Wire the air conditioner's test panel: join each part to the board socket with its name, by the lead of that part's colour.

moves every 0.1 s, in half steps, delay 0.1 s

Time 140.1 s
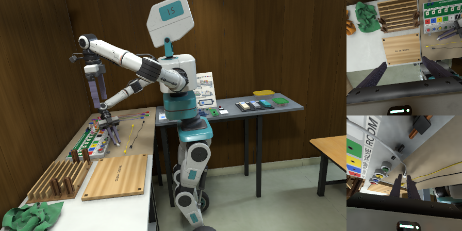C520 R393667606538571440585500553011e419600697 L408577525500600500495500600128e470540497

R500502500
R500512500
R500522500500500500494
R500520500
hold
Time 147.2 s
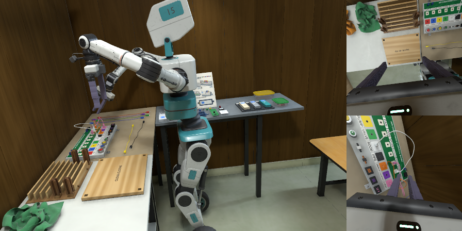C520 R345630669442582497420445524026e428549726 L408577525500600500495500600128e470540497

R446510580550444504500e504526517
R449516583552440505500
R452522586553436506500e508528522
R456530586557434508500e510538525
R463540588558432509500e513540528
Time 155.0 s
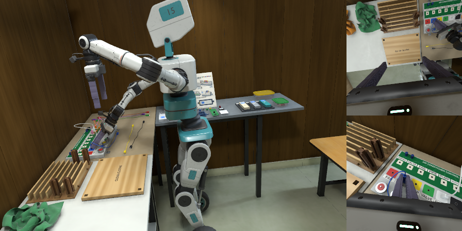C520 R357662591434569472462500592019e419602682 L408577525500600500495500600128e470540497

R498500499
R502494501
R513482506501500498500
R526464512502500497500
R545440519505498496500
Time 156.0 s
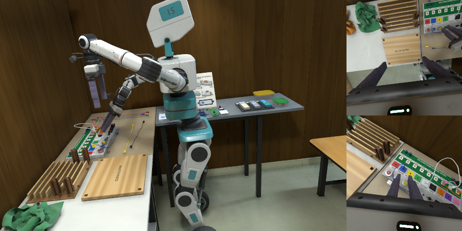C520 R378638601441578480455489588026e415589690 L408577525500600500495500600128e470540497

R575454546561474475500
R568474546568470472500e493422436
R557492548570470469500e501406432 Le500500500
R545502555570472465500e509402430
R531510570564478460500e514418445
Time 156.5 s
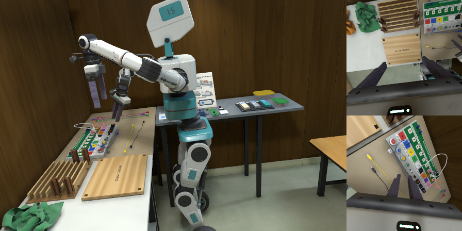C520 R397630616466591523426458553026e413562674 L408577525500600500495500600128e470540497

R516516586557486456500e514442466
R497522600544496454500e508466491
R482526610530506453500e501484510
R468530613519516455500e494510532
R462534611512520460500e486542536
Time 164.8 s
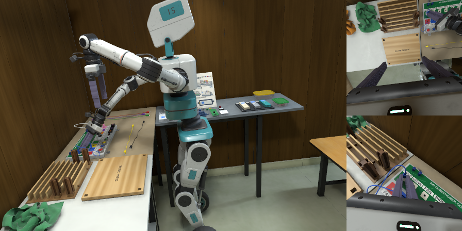C520 R344661579445571456438500578010e416588670 L408576525500600500495500600128e470540497

R503546509507502493500
R503542509
hold
hold
R502522504505500496500
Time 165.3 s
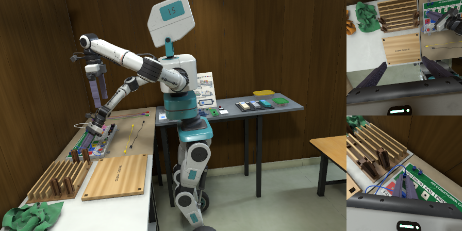C520 R344662579444571456438500579010e416589670 L408576525500600500495500600128e470540497

R502506501501500498516
R500502500
R500502500501500498500
hold
hold
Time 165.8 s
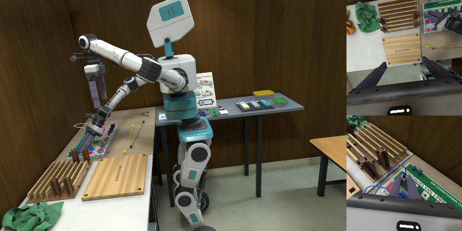C520 R344662579444570456438500579026e416590671 L408577525500600500495500600128e470540497

hold
R502496501
R511482509e492480516
R521464519502498501500
R533438538506494502500
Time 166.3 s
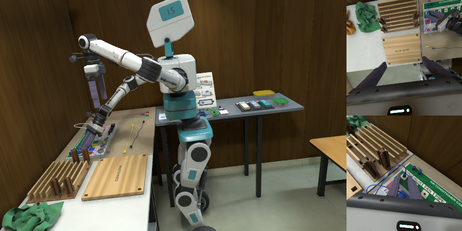C520 R346658581444571456438499578026e415586675 L408577525500600500495500600128e470540497

R541418558512490500500
R541410576516484501500e490416589
R534414591521480501500e500408588 Le500502500
R520426606528474501500
R506440616533470500500
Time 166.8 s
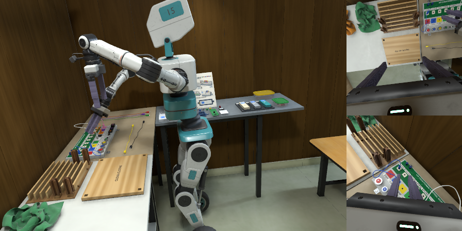C520 R356636603449576460426485566026e414565698 L408577525500600500495500600128e470540497

R490458619539466499500
R476470622540464500500
R468482624542462501500
R461492627544460502500e518478535
R462500625543458504500
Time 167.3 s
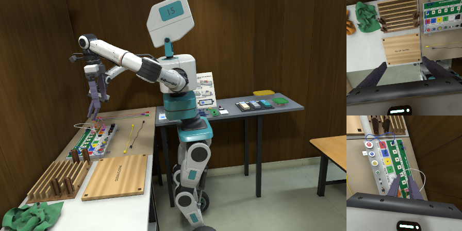C520 R350629633458587474411468533026e418556711 L408577525500600500495500600128e470540497

R463504624543458507500
R466510623544456509500
R469514623545454512500e517498532
R471520622543452514500e521498537
R471520622542452515500e523502541
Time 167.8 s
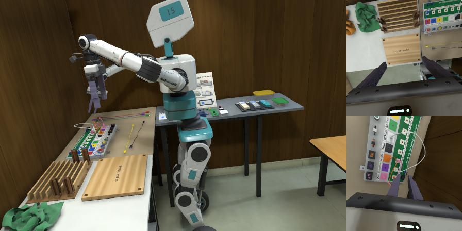C520 R341631666458590493412457480026e423555720 L408577525500600500495500600128e470540497

R475526620542450515500e527510546
R478530619542448515500e531514548
R481536618542448515500e536520552
R481538618541446517500e537522550
R480544616541446517500e534526543
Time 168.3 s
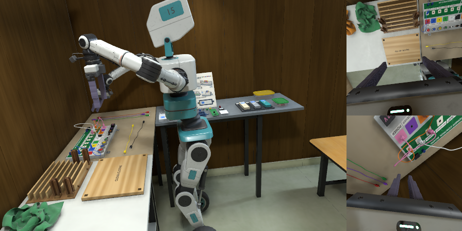C520 R335639699446584504441465427026e430558733 L408577525500600500495500600128e470540497

R479548610541448517500e535542542
R477556602541450517500
R475562594538454515500e517548518 Le500500500
R477564569531466511500e502546501
R480558542521476509500
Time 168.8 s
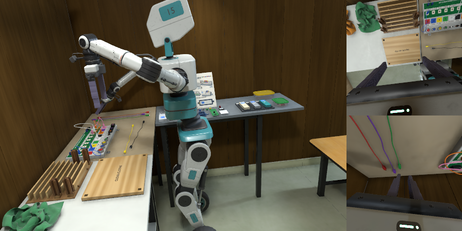C520 R329654727432573505485492401026e438568742 L408577525500600500495500600128e470540497

R485538516511486505500
R492520505
R497506501502500501500
R498502499
hold
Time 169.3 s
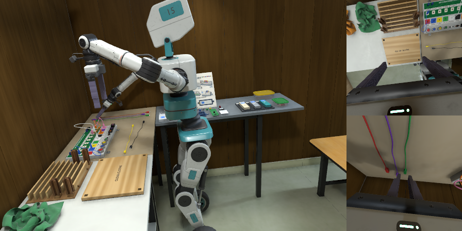C520 R326662731429571504494500400026e436574740 L408577525500600500495500600128e470540497

hold
hold
R491514499
R482530498
R487538499
R496534500500500500480
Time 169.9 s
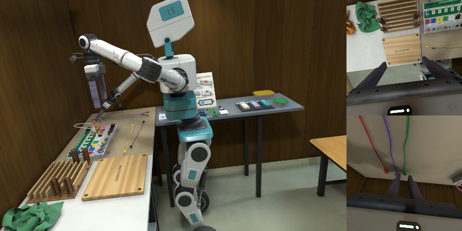C520 R324665730429571504494500400026e434576738 L408577525500600500495500600128e470540497

R500520500
hold
hold
hold
hold
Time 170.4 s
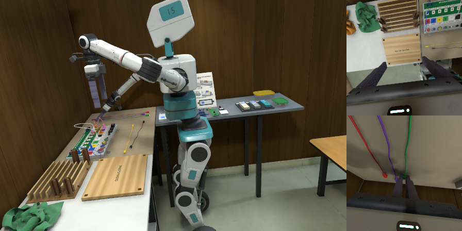C520 R324669731429570505493500400010e433579736 L408577525500600500495500600128e470540497

R502488494497504498495
R505466484489510498500
R510432466479524499500
R519412441472538499500
R525408421466546497500
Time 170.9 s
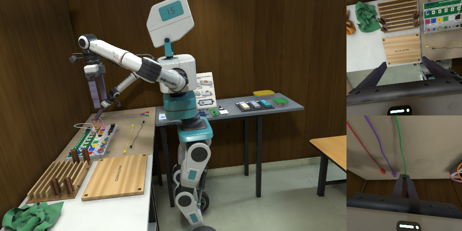C520 R326657723431572507476487404010e436574740 L408577525500600500495500600128e470540497

R528416409463550498500
R531422401461554498500e489474488
R533428397459556497500e476470475
R533436393456556498500
R534448389454554497500
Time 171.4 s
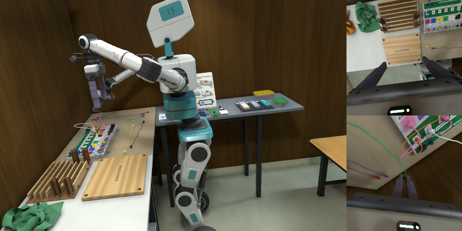C520 R333637700436576512439459433010e434568738 L408577525500600500495500600128e470540497

R535460387450554496500
R534470384447554497500
R533482383446554496500
R532492385443552496500e473510461
R530504386440550497500e478516467
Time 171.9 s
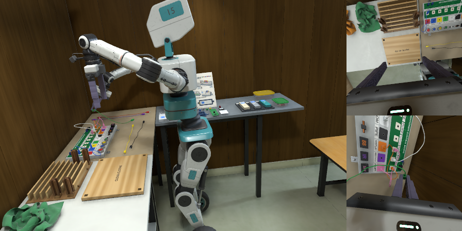C520 R344629665444583502417444503010e424567726 L408577525500600500495500600128e470540497

R530514384439550499500e481528466
R530522384439550499500
R528528387437550498500
R528540390437550498500
R527550396441548500500
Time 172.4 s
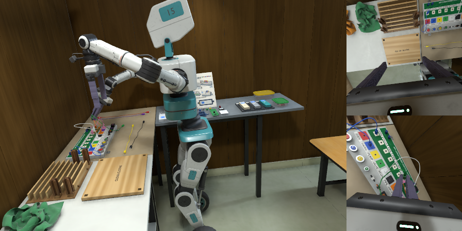C520 R352635634442579482434466567010e420580716 L408577525500600500495500600128e470541497

R524564404445546500500
R520576418451542499500e508584455
R514580445463530498500e514572466
R508570472477518499500e517556480
R502548489488510500500
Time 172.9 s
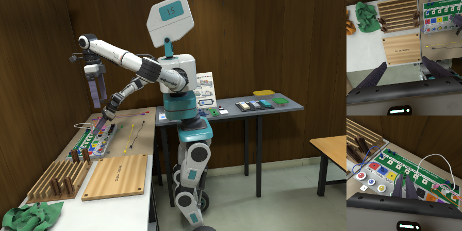C520 R356653616435572474459496591010e421597706 L408577525500600500495500600128e470540497

R499526497496504500500
hold
hold
hold
hold
R502508501
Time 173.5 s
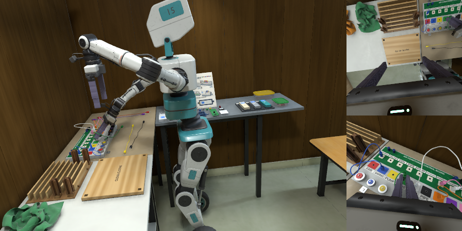C520 R356658615435571473462500592010e423602705 L408577525500600500495500600128e470540497

R502516501
R502518501
R500516500
R502516501
R503522502499500497500
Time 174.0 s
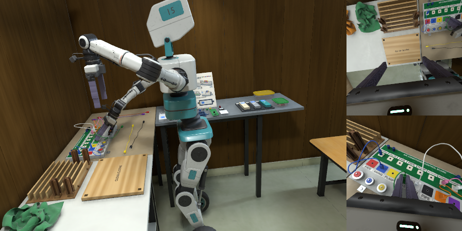C520 R356661616434570473462500592010e423604705 L408577525500600500495500600128e470540497

R502528504502500494500
R504536505504502493500
R506544506505502492500
R506550509
R508546510505500489500
